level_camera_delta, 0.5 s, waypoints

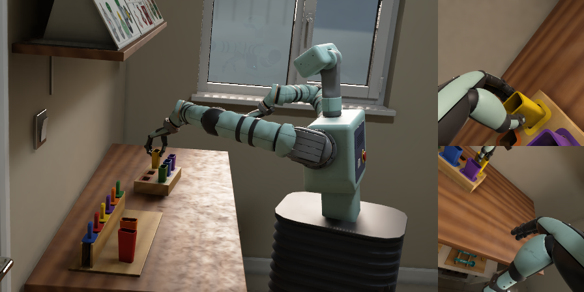R 160 527 2169, 0 100 0, -93 0 36, 81, tips 13 -10 103, 18 89 104, 3 90 105. L -188 594 2053, 0 100 2, 99 1 -16, 20, tips 12 -24 104, 21 -56 105, 6 -56 105. Base. Camera 691, 2 26 97, 100 -8 0

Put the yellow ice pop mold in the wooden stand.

R500500500t500500500 L500512500500500500485t501488497i499505499m499506498 B500500500
